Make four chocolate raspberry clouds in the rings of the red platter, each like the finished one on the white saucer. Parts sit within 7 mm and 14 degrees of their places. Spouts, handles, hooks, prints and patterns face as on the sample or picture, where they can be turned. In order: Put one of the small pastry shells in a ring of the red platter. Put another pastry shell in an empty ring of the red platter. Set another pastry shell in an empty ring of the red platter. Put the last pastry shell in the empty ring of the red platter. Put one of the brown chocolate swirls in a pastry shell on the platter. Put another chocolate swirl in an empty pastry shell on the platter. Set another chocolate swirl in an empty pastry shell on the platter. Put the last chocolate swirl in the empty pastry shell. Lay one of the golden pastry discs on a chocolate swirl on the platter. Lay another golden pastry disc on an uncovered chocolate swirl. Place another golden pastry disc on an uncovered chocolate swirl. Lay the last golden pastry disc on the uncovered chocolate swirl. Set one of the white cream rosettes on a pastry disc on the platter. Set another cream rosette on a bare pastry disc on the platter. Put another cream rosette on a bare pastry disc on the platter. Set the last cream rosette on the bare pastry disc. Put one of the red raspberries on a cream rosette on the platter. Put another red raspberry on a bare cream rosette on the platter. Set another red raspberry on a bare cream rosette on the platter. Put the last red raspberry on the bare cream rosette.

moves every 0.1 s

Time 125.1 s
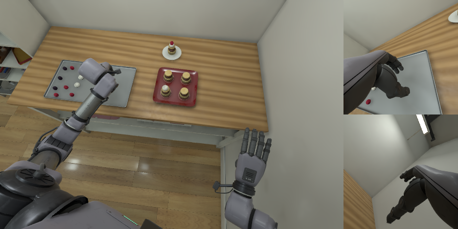C569 R569630272544544578494414551096t515488623i526605624m505606625r484606622l460602603e547641141 L423656360501600500535500406050t515486625i523421625m505421625r489460566l473462559e394633268

L453500505500481500500
L452499505500481501500
L451500504500480501500
L452500504500480500500
L452500505500481500500
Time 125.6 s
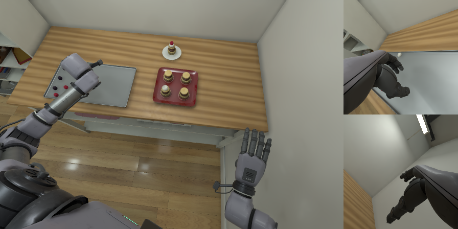C569 R569630272544544578494414551096t515488623i526605624m505606625r484606622l460602603e547641141 L397656363501600500565500424050t515486625i523421625m505421625r489460566l473462559e376616270

L452500505500481500500
L451502505500480501500
L452504505500481501500
L454508504500481500500
L457515504500481500500
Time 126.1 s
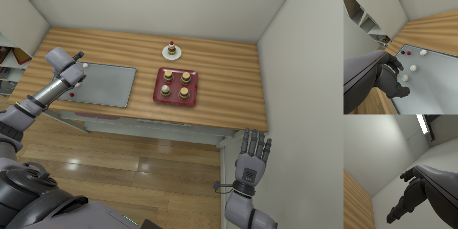C569 R569630272545544578494414551096t515488623i526605624m505606625r484606622l460602603e547641141 L372658366501600500587499451050t515486625i523421625m505421625r489460566l473462559e370605273

L463522504500482501500
L478525502500486501500
L491523500500490501500
L498514499500494501500
L500506500
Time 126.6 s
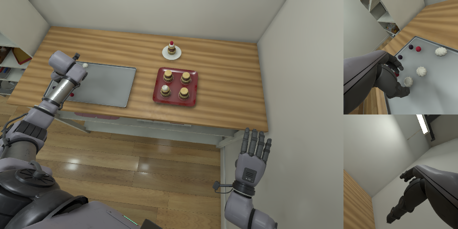C569 R569630272545544578494414551096t515488623i526605624m505606625r484606622l460602603e546641141 L364668366500600500595500470050t515486625i523421625m505421625r489460566l473462559e380617276

hold
hold
L500507500t500497500i500501500m500502500
L499514499t500494500i500505500m500505500
L499518499m500505500
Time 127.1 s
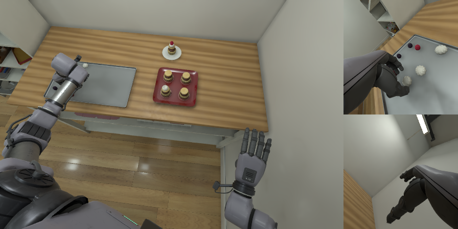C569 R569630272545544578494414551096t515488623i526605624m505606625r484606622l460602603e546641141 L363672366500600500595500469043t515482625i523424625m505424625r489460566l473462559e382619276

L499518500t500495500i500504500m500505500
L500512500t500495500i500504500m500505500
L501507500t500495500i500504500m500505500
Lt500495500i500504500m500505500
Lt500495500i500504500m500505500
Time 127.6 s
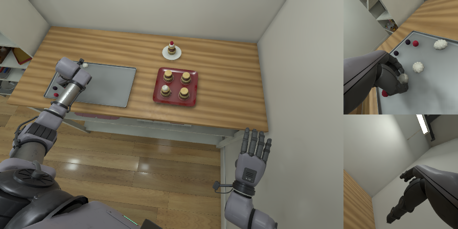C569 R569630272545544578494414551096t515488623i526605624m505606625r484606622l460602603e547641141 L364676367500600500595500469029t515475625i523430625m505432625r489460566l473462559e385622276

Lt500495500i500504500m500505500
Lt500495500i500504500m500505500
Lt500499499i500504500m500501499
Li500502500m500500499
Lt501493499i500501500m500503499
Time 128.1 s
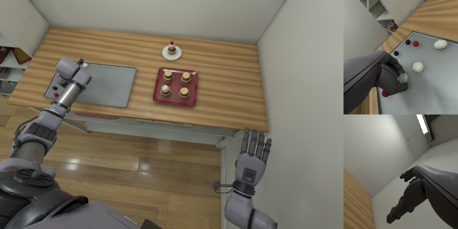C569 R569630272545544578494414551096t515488623i526605624m505606625r484606622l460602603e547641141 L364676367500600500595500469025t515474624i522433625m505434625r489460566l473462559e385622276

Lt501492499r500500498l500500498
Lt501493499r500500497
L500500500500501500500l500500497
L500499500500502500500t500495499i500502499m500504499r500500497
L500491500500503500500r500499498l500499498
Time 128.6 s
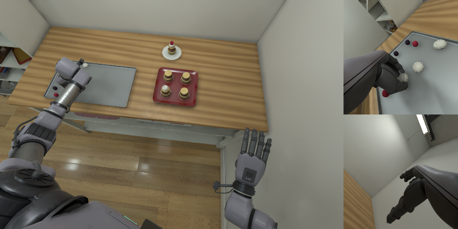C569 R569630272545544578494414551096t515488623i526605624m505606625r484606622l460602603e547641141 L364676366500600500595500468023t515472625i522433625m505434626r489460562l473462556e384622275

L501482500500505500500
L507471500500510500500
L516465499500516499500
L526468497500520499500
L535474496500521500500
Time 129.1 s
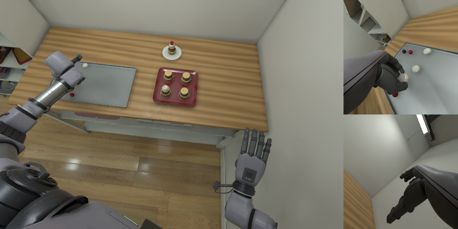C569 R569630272544544578494414551096t515488623i526605624m505606625r484606622l460602603e547641141 L372661366499600500584501445023t515472625i522433625m505435626r489459561l473461555e371607272

L541482495500521499500
L543488495499520499500
L544492495499520499500
L545495495500520499500
L544498495500520499500
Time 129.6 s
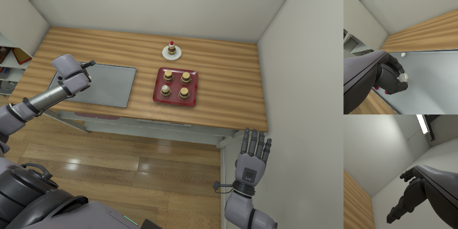C569 R569630272545543578494414551096t515488623i526605624m505606625r484606622l460602603e546641141 L394656363500600500559500419023t515472625i522433625m505435626r489459561l473461555e366599271

L544499496500520500500
L545499496500521500500
L546500495500521499500
L544500495500520499500
L543500496500520500500
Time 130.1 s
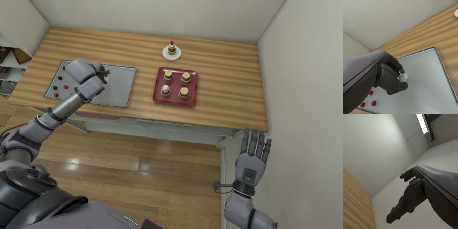C569 R569630272545544578494414551096t515488623i526605624m505606625r484606622l460602603e546641141 L417655360500600500526500403023t515472625i522433625m505435626r489459561l473461555e376618268

L545500496500520500500
L546500495500520500500
L545500495500520500500
L543500495500520499500
L544500495500520499500
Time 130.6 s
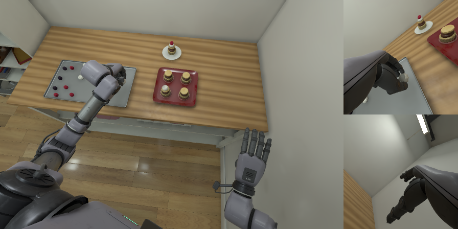C569 R569630272545543578494414551096t515488623i526605624m505606625r484606622l460602603e546641141 L440655357500600500489500401023t515472625i522433625m505435626r489459561l473461555e396635267

L544500495500520500500
L544500496500520500500
L545500496500521500500
L543500495500520500500
L544500495500520500500
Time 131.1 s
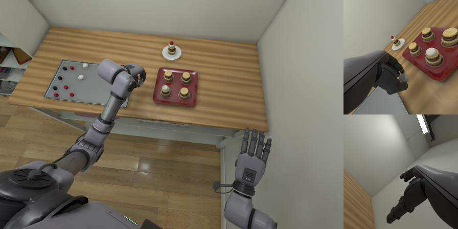C569 R569630272545543578494414551096t515488623i526605624m505606625r484606622l460602603e546641141 L463655355500600500454500411023t515472625i522433625m505435626r489459561l473461555e419644268

L544500495500520500500
L544500495500520500500
L544500495500520500500
L543500495500520500500
L544499495500521500500
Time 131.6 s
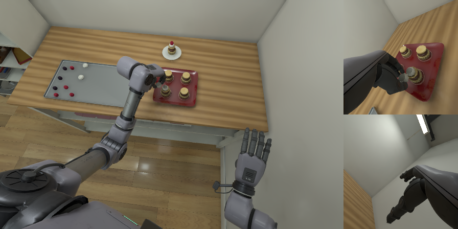C569 R569630272545543578494414551096t515488623i526605624m505606625r484606622l460602603e546641141 L487655352500600501425500434023t515472625i522433625m505435626r489459561l473461555e442645270

L543499495500520500500
L544500496500520499500
L544500495500520499500
L543500495500519500500
L543500495500519500500
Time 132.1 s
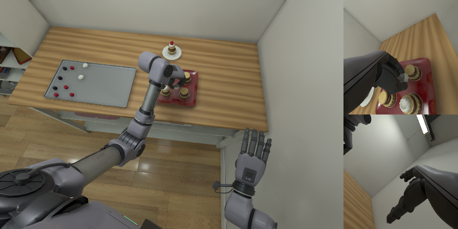C569 R569630272545543578494414551096t515488623i526605624m505606625r484606622l460602603e546641141 L510655349500600501406500465023t515472625i522433625m505435626r489459561l473461555e462640273

L536501496500517500500
L525501497500512500500
L513501499500507500500
hold
hold
